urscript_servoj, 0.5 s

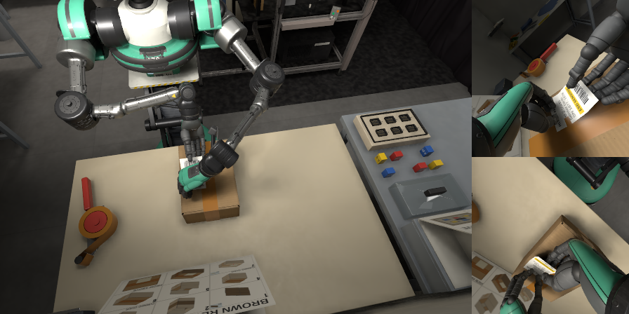R joints 81 7 -89 106 43 -100 -86, 453 75 947, 94 -3 -34, -34 -5 -94, 19, tips 15 30 124, 21 64 126, 4 66 126, -12 64 122, -27 66 110. L joints 74 34 -67 78 100 -73 -55, 538 76 920, 0 0 -100, 2 100 0, 12, tips 15 -33 125, 21 -61 126, 4 -60 125, -12 -61 122, -28 -63 109. Torso joints 258. Base. Camera 919 147 1711, -50 9 -86, 17 99 0
servoj([1.4179, 0.1214, -1.5564, 1.8427, 0.7460, -1.7477, -1.5011]) # right
rq_move(204) # right
set_thumb([0.015, 0.030, 0.124]) # right
set_index([0.021, 0.064, 0.126]) # right
set_middle([0.004, 0.066, 0.126]) # right
set_ring([-0.012, 0.064, 0.122]) # right
set_little([-0.027, 0.066, 0.110]) # right
servoj([1.2940, 0.6013, -1.1645, 1.3627, 1.7411, -1.2816, -0.9578]) # left
rq_move(222) # left
set_thumb([0.015, -0.033, 0.125]) # left
set_index([0.021, -0.061, 0.126]) # left
set_middle([0.004, -0.060, 0.125]) # left
set_ring([-0.012, -0.061, 0.122]) # left
set_little([-0.028, -0.063, 0.109]) # left
set_torso([0.258])
set_base([0.000, 0.000, 0.0000])

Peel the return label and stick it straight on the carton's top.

servoj([1.4155, 0.1134, -1.5567, 1.8904, 0.7474, -1.7888, -1.4630]) # right
rq_move(207) # right
set_thumb([0.015, 0.031, 0.124]) # right
set_index([0.022, 0.062, 0.125]) # right
set_middle([0.004, 0.064, 0.125]) # right
servoj([1.2905, 0.6014, -1.1675, 1.3614, 1.7378, -1.2795, -0.9614]) # left
set_base([0.000, 0.000, -0.0001])
